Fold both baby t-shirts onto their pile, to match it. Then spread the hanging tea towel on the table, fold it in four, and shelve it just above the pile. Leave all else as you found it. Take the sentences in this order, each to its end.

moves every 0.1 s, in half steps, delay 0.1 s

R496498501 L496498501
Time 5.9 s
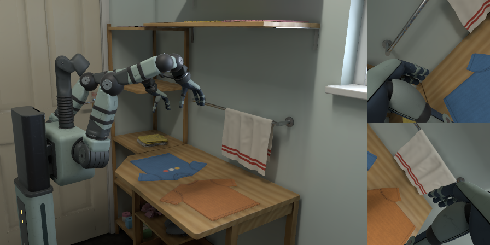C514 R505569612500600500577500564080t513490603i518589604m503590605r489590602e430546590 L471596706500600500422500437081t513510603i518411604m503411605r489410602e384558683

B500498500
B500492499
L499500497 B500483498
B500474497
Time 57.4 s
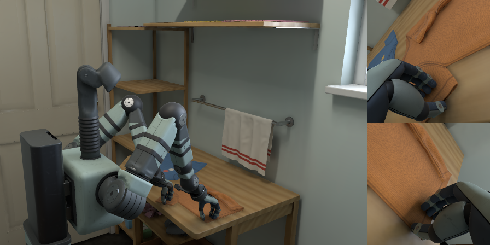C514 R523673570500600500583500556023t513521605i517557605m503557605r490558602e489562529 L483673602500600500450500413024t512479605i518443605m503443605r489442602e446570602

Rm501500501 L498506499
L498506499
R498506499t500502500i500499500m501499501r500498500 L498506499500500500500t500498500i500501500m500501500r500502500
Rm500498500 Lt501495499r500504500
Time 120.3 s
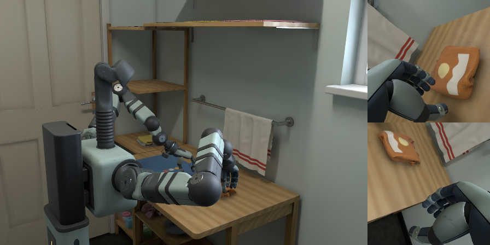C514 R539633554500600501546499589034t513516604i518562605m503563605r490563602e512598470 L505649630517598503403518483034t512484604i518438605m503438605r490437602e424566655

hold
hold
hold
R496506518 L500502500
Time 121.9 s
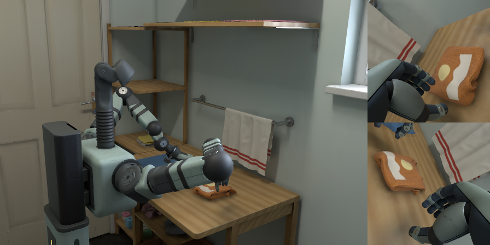C514 R536647586505599514536486592034t513516604i518562605m503563605r490563602e522589489 L510654630524597504405525482034t512484604i518438605m503438605r490437602e430570656

R491526545508492496500 L505512498501498498500
R492524542508496496500e521516537 L503512497
R491524539 L503512497
R492524535504500499500 L503510497
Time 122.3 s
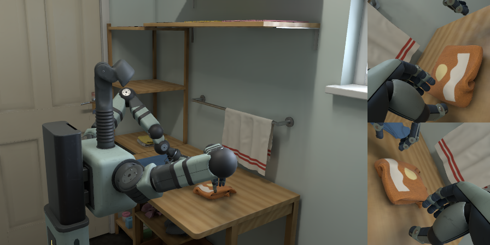C514 R534653597507598519532480593034t513516604i518562605m503563605r490563602e527590498 L511657630525597505405526481034t512484604i518438605m503438605r490437602e434572656

R493522533504500499500 L501510498
R493520527503500497500 L501510498
R494516523503500497500 L501508498
R495516521 L501506498
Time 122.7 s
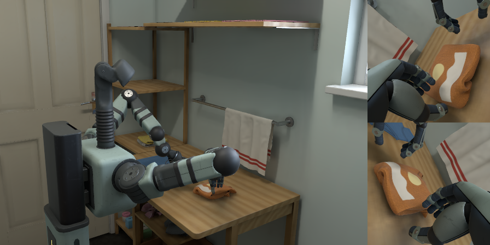C514 R533657603507597521532478592034t513516604i518562605m503563605r490563602e530591505 L512659629525597505405526481034t512484604i518438605m503438605r490437602e436573656

R494514517503500499500 L500506500
R494512513503500499500 L498506499
R495510509 L498504499
R496506505
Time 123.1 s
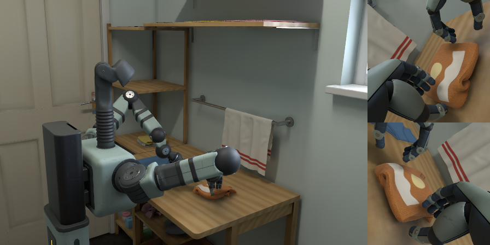C514 R532661608508597523531475592034t513516604i518562605m503563605r490563602e531593510 L512661629525597505405526481034t512484604i518438605m503438605r490437602e437574656

hold
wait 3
R497500501 L499500497
R496502505502500501500 L499504496
R495504509 L500506494
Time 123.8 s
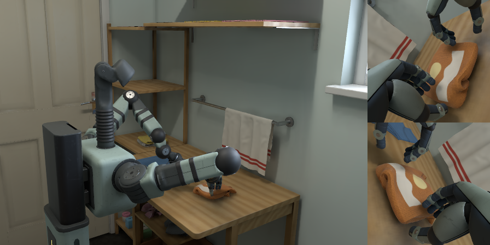C514 R532662609508597524531475592034t513516604i518562605m503563605r490563602e531593511 L512662629525597505405526481034t512484604i518438605m503438605r490437602e437574656

R493506508 L500506494
R493506508501500498500 L500506494
R494506506 L500508494
R494508506 L499510496
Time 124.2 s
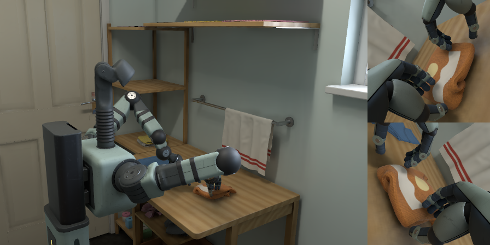C514 R531663611508597524531474591034t513516604i518562605m503563605r490563602e532594513 L513663628525597505405526481034t512484604i518438605m503438605r490437602e439575655

R494510504 L499510496
R497510501 L499510497
R498510499 L498510499
R498510499 L498510499
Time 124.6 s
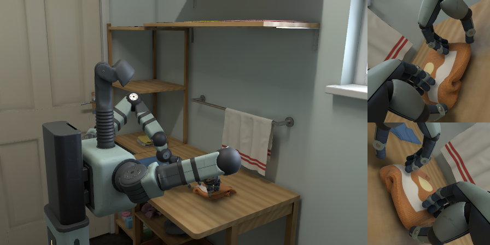C514 R531665612509597524531474591034t513516604i518562605m503563605r490563602e532595514 L513666627525597505405526481034t512484604i518438605m503438605r490437602e441576654

R498510499 L498510499
R498510499 L498510499
R498510499 L498510499
R498510499 L498510499
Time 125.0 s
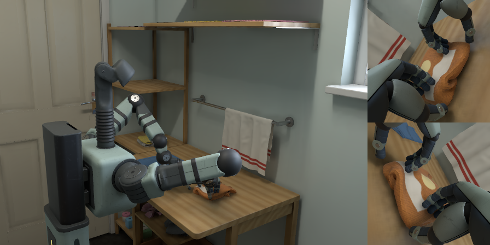C514 R531668612509597525531474591034t513516604i518562605m503563605r490563602e533596515 L513668627525597505405526481034t512484604i518438605m503438605r490437602e443578655

R498512499 L497512501
R498512499 L497512501
R498510499 L498510499
R498510499 L498510499
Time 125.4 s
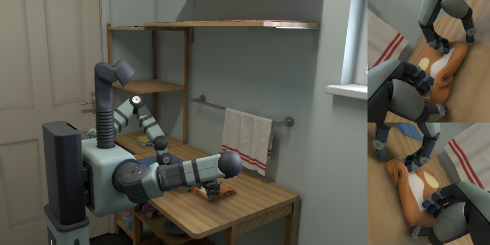C514 R531671612509597525531474591034t513516604i518562605m503563605r490563602e533598515 L513671627525597505405526481034t512484604i518437605m503438605r490437602e444580655

R498498499 L498498499
hold
hold
hold
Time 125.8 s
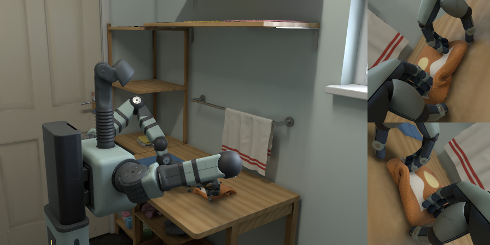C514 R531671612509597524531474591034t513516604i518562605m503563605r490563602e533598515 L513671627525597505405526481034t512484604i518437605m503437605r490437602e444580655

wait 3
R497502501 L498500499
R497504501 L500502500
R497506501 L500504500
hold
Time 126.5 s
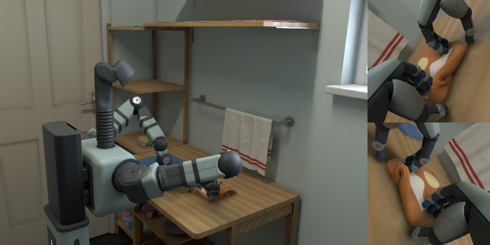C514 R531671612509596525531474591034t512516604i518562605m503563605r490563602e533598516 L513671627525597505405526481034t512484604i518437605m503437605r490437602e444580655

L498504499
L500504500
hold
R500504500t501502500i500499500m500498500r500498500 Lt500499500i500501500m500502500r500502500
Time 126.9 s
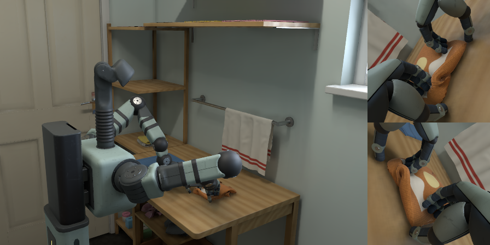C514 R531671612509597525531474591034t512516604i518562605m503563605r490563602e533598516 L514672627525597505405526481034t512484604i518437605m503437605r490437602e445581655

Rt501505500i500498500r500496500 L500502500t501496500m500501500r500505500
R499504502t501514498i500493499m500496499r500495500 Lt501490498i500505499m500502499r500506500
R499504504t502526493i500486497m500493498r500495500 L502502501t500498500i500502500m500503500r500502500
R499502504t504534485i499480494m500488496r500496500 Lt500496500i500503500m500502500r500502500
Rt503527487i499483494m500489497r500495500 L500500500t501486496i500509498m500505499r500502500
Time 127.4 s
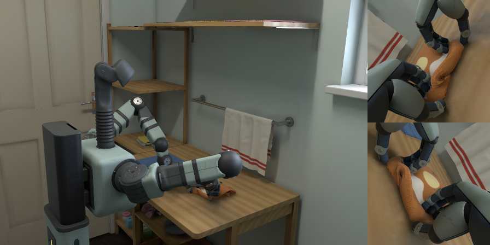C514 R531671612509597524531474591017t513528603i518557604m503559605r490558602e533598516 L514672627525597505405526481025t513477603i518440605m503439605r490442602e445581655

R497500501t502514493i500487496r500495500 L500498500t500500501i500501500m500502500
R499502504t502509496i500489497m501494499r500496500 L502498501t500501501i500503501m500504501
R501504504t502510496i500488497m501494499r500496500 L502500501t501493498i500505499m500503499r499503500
Rt502510496r500496500 L502502501t503474489i499516495m501508497r499504500
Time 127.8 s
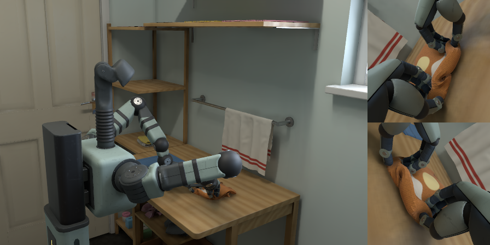C514 R531671613509597525531474591002t513538599i518552604m503553603r490553602e533598517 L515672627525597505405526481019t513474604i518443605m503442605r490444602e445581655

R499502502t502512495i499487496m500493498r500496500 L502502501t505464480i499521491m501512495r500505500
R499502504t502512495m500493498 L502500501t504472484
R501502504t502515493i499485495m500492498r500497499 L502502501i500517493
R501502503500500500500t503519490i500483493m500491497 L502502501i500518493m500508498r500502500
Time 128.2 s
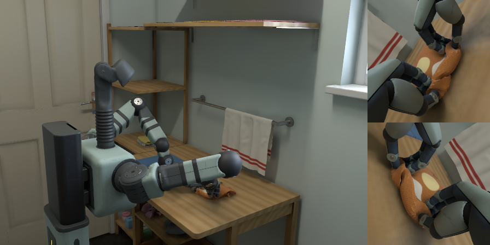C514 R531671614509596525531474591001t513538600i517552605m503552604r490550603e533598517 L515672627525597505405526481001t514462600i517449603m504448603r490448602e445581655

R501504503t504523487i500481491m501490496r500498500 L502502501t504475484i500520492m500509497r500502500
R501504503t505526484i500479490m501489495r500498500 L502502501t504475484m500510497r500503500
R501502503i499478490r500498500 L502502501t505474483i502521491
R501502504t505526484m500488495r500498500 L503502503i503521491m501510496r500503500
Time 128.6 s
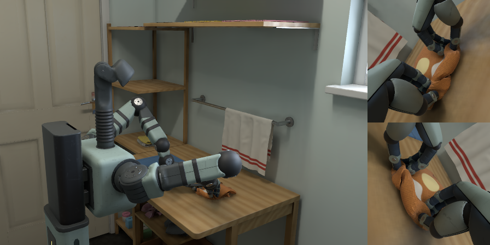C514 R531671614509596525531473591000t513538600i517551605m504551605r489548603e534598518 L516673627525597505405526481000t512462601i514449604m503449604r490450602e446582655

Rt504526483i499477489r500498500 Lt506473483
R499504502m500487495 Lm501510496
Rt504527483i498476489m501487494r500498500 L500502500t505472482i500522490
R500504500 Lm500510496r500501500
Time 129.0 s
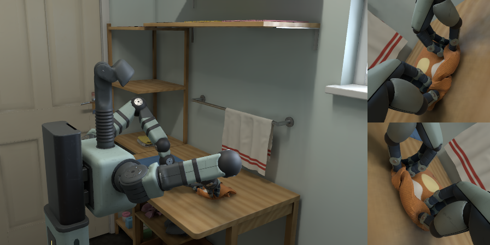C514 R532671615509596525531473591000t514539601i519552605m503551605r489546603e534598518 L517673628525597505405526481000t514461601i517449605m504450604r490453602e446582655

Lr500502500
Rt505527482i499475488m501487494r500498499 Lm500511495
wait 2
Rm500486494 Lt503472481i497523489
hold
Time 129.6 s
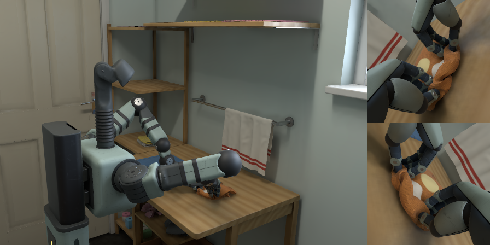C514 R532671615509596525531473591000t514539601i518552606m504551605r489545602e534598518 L517673628526597505405526481000t515461601i519449605m502452604r490454602e446582655

R498500499 L498500499498500499500
R500494500500500500500t504528482 L499492502499498497500
R500488500503502499500 L501484503
R500482500 L501478503501496496500
R500476500504502499500r500499500 L499474502501496496500
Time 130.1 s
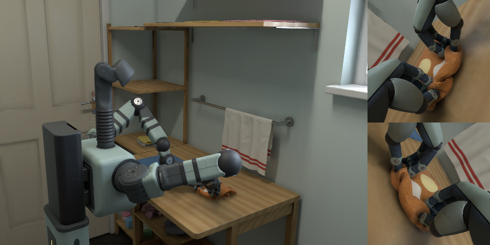C514 R532671615509596525531473591000t514539601i518552606m503551606r489544602e533598518 L517672628526596505406527481000t514461601i518449605m502452604r490455602e445581655

R500472500504502499500i498474488 L499472502501496496500
R500470500505504498500 L502468505501496496500
R502470501 L502468505499494496500
R502470501503502497500m501485493 L504466506500494494500
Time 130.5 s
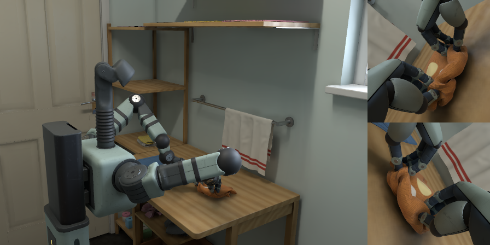C514 R532665615510595529533470589000t513539601i518552606m503551606r489543602e533595516 L518665629529596507407530478000t514461601i518449605m502452604r490455602e444577653

R504466501505504498500t505529481 L504466506502494494500
R504464501505504498500 L506462508502496494500
R504462501505504498500r500499500 L508462509502498494500
R505462504507504498500 L509460511503502492500
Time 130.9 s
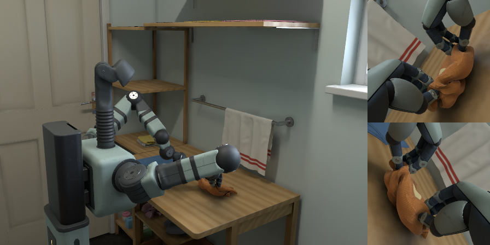C514 R533658615512594531535466588000t513539601i518552606m503550606r489543602e531592515 L519658630532594508409533475000t514461601i518449605m502452604r490455602e441573652

R511460506508506496500 L508460513501504492500
R514460507508506496500i498473487 L511458517501504490500
R516458510508506496500 L513458517503506491500
R516458510508506496500e497494497 L515458518503506492500
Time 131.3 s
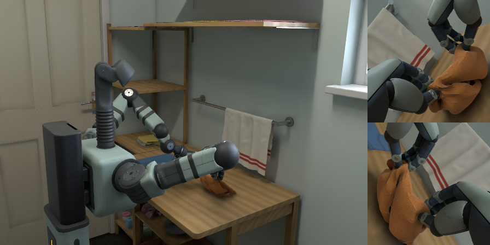C514 R536650616516592536537461584000t513539601i518552606m503551606r489542602e530589513 L522650633538592509411539477000t514461601i518449605m502452604r490455602e436571654

R517456512508504496500e498496499 L515458518501504492500
R518458510508504496500 L516458516501504492500
R516458510508506496500 L516460516503506492500e482506517
R514460507508506496500 L514462515503506492500r500501500
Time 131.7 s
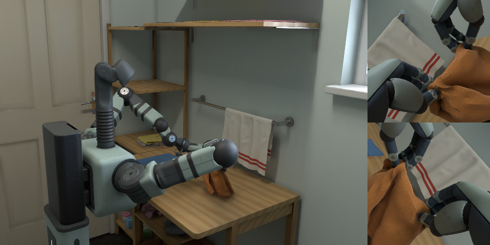C514 R540641619519590540539456581000t513539601i519551606m503551606r489542602e529587512 L526641637543590508412544481000t514461601i518449605m502452604r490455602e431570656

R514462509506504496500 L512462515501504492500
R512464508506502496500 L511462510501502492500
R511466506506502496500m501484492 L511466510501502492500
R511466506506504496500 L511468510500502494500
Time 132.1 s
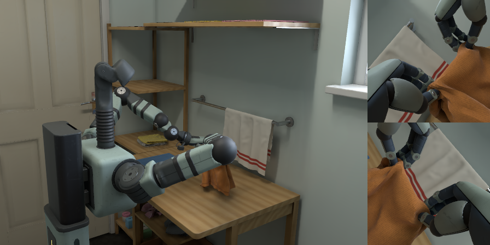C514 R543633621523587543540451577000t513539601i519551606m503551606r489542602e528585512 L529633640549587508414549484000t514461601i518449605m502452604r490456602e427570658

R511468506505504498500 L509468511502502494500
R511470506505502498500 L508470509502502494500
R509472505505502498500t505530480r500499500 L508472509500502494500
R509474505505502498500 L508474507500502494500
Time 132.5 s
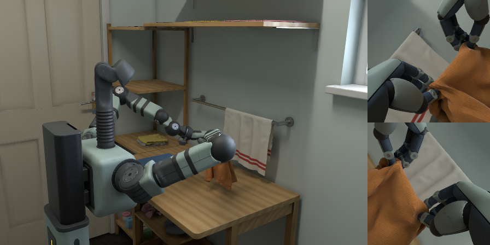C514 R546627622525585546541447575000t514539601i519551606m501548606r489542602e527583512 L532627642552585508416553486000t514460601i518449605m502452604r490456602e425570659

R507476504505502498500 L508476509502502494500
R506480502505502498500 L506478506501502496500
R506482502503502497500 L504482506501502496500
R504486501 L503486503
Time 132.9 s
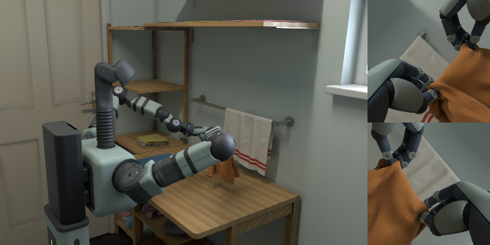C514 R548622623527583549541444572000t514539601i519552606m501548606r489542602e526582512 L534622644556583508418556487000t514460601i518449605m502452604r490456602e424570659

hold
hold
hold
hold
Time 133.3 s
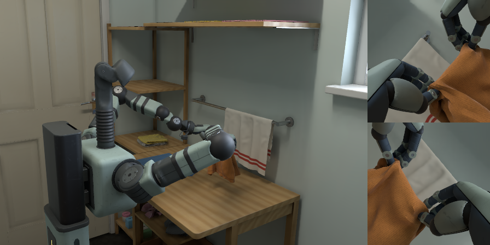C514 R549620624528582549541443572000t514539601i519552606m501548606r489542602e526582512 L535620644557582508419557488000t514460601i518449605m502452604r490456602e424569659

hold
hold
R492496493497500501500 L490498492499502504500
R486496487492500504500 L484496486499502510500
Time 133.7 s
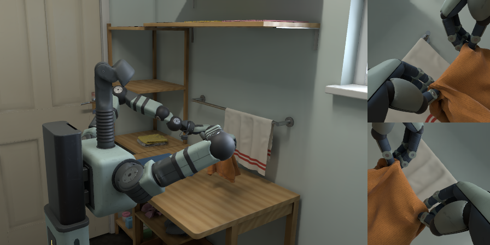C514 R549620624528582549541443572000t514539601i519552606m501548606r489542602e526582512 L535620644557582508419557488000t514460601i518449605m502452604r490456602e424569659

R479496482489498507500 L481496483498502512500
R477498481487498506500 L479496482498500512500
R479498482487498506500 L477498481499500515500
R477498481487498508500e494490498 L477498481499502516500
